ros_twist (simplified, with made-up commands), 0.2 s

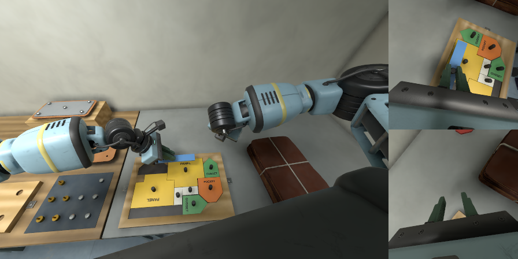R 499 -241 101, 34 -39 -86, -75 -66 0, 38. L 465 0 86, 0 -59 -81, -100 0 0, 13. Base. Head -14 48. Camera 176 -19 542, 65 -16 -74, -24 -97 0

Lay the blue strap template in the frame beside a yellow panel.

right_twist: {linear: {x: 0.083, y: -0.218, z: 0.000}, angular: {x: -0.04, y: -0.04, z: -0.44}}
right_gripper: {position: 0.038}
left_twist: {linear: {x: -0.205, y: 0.106, z: 0.000}, angular: {x: 0.00, y: 0.00, z: 0.00}}
left_gripper: {position: 0.000}
cmd_vel: {linear: {x: 0.000, y: 0.000}, angular: {z: 0.00}}
head: {pan: 0.00, tilt: 0.00}
